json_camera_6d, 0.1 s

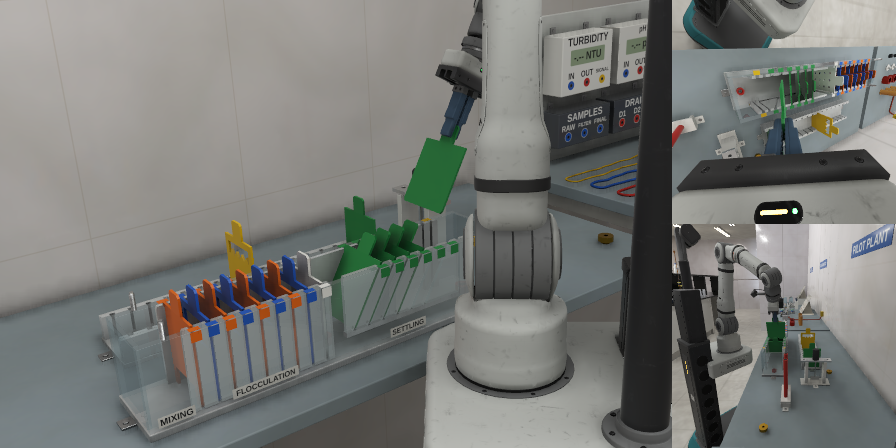R 191 -155 1301, -35 93 7, -76 -24 -60, 3. Base. Camera 1422, -7 -94 -35
{"arm": {"position": [0.191, -0.155, 1.301], "rotation": [0.545, 0.261, -0.797, -0.762, -0.242, -0.600], "gripper": 0.003}, "base": [0.000, 0.000, 0.000]}

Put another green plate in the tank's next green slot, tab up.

{"arm": {"position": [0.202, -0.152, 1.297], "rotation": [0.552, 0.248, -0.796, -0.752, -0.265, -0.604], "gripper": 0.000}, "base": [0.000, 0.000, 0.000]}
